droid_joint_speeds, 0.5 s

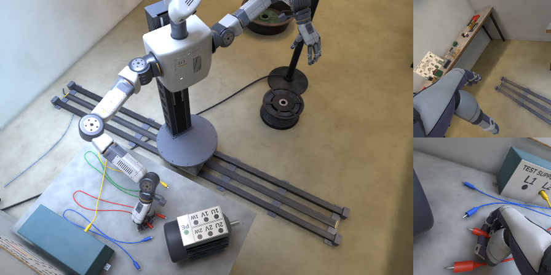R joints 88 65 -114 88 -136 63 -51, 594 -520 -5, 30 6 -95, 20 -98 0, 1, tips 18 35 105, 18 57 107, 6 44 65, -10 40 58, -22 41 53. L joints 13 109 20 111 105 -79 27, 429 401 387, 0 0 -100, -100 0 0, 96, tips 15 12 123, 21 -106 124, 4 -106 125, -13 -107 122, -28 -104 102. Torso joints 631. Base. Camera 1029 -493 1289, -44 29 -85, 55 83 -1

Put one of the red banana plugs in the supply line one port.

[0.06, 0.02, 0.06, 0.00, 0.10, 0.26, 0.11, 1.00, -0.003, -0.011, 0.007, -0.004, 0.011, 0.007, 0.000, 0.004, -0.005, -0.002, 0.003, -0.003, 0.000, 0.001, -0.002, 0.00, 0.00, 0.00, 0.00, 0.00, 0.00, 0.00, 0.00, 0.000, 0.000, 0.000, 0.000, 0.000, 0.000, 0.000, 0.000, 0.000, 0.000, 0.000, 0.000, 0.000, 0.000, 0.000, 0.000, 0.000, 0.000, 0.000]
